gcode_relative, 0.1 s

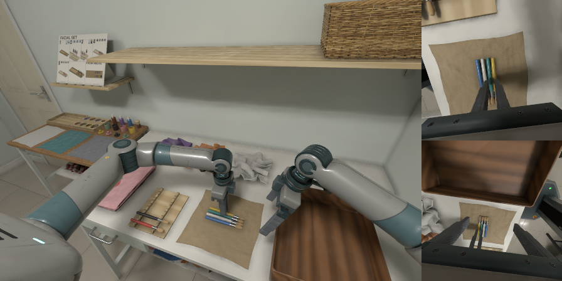R 547 -182 961, 0 35 -94, -100 2 0, 128. L 601 -9 843, 0 0 -100, 100 -2 0, 17. Base. Camera 101 -190 1533, 77 33 -54, 36 -93 -7

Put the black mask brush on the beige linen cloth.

T2 G91 G1 X-2.0 Y4.4 Z5.7
